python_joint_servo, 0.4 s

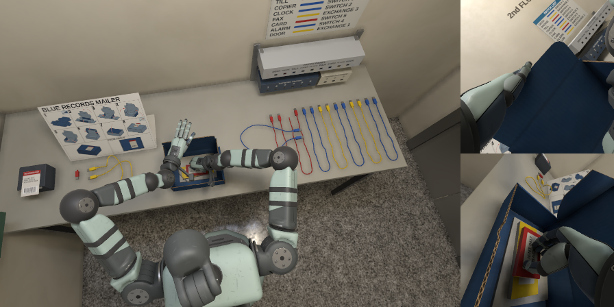R joints 106 21 52 102 19 6 -70, 485 7 902, 2 2 -100, 51 86 2, 29, tips 12 19 104, 18 61 105, 3 61 105, -11 61 102. L joints 133 22 36 123 1 50 -39, 549 25 1090, 57 -27 -78, -72 31 -63, 23, tips 47 -89 59, 23 -121 81, 3 -129 86, -15 -122 82. Torso joints 763. Base. Camera 96 -68 2084, 35 -7 -94, -19 -98 0
right.servo_j([1.843, 0.361, 0.903, 1.786, 0.340, 0.108, -1.215])
right.gripper.move(0.029)
right.move_thumb(0.012, 0.019, 0.104)
right.move_index(0.018, 0.061, 0.105)
right.move_middle(0.003, 0.061, 0.105)
right.move_ring(-0.011, 0.061, 0.102)
left.servo_j([2.321, 0.378, 0.623, 2.144, 0.014, 0.873, -0.674])
left.gripper.move(0.023)
left.move_thumb(0.047, -0.089, 0.059)
left.move_index(0.023, -0.121, 0.081)
left.move_middle(0.003, -0.129, 0.086)
left.move_ring(-0.015, -0.122, 0.082)
torso.move(0.763)
base.move(0.000, 0.000, 0.000)

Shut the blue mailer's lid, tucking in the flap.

right.servo_j([1.821, 0.362, 0.893, 1.770, 0.324, 0.108, -1.232])
right.move_thumb(0.013, 0.019, 0.105)
right.move_middle(0.004, 0.061, 0.105)
left.servo_j([2.292, 0.366, 0.608, 2.108, -0.008, 0.855, -0.698])
left.gripper.move(0.025)
left.move_thumb(0.047, -0.087, 0.063)
torso.move(0.762)
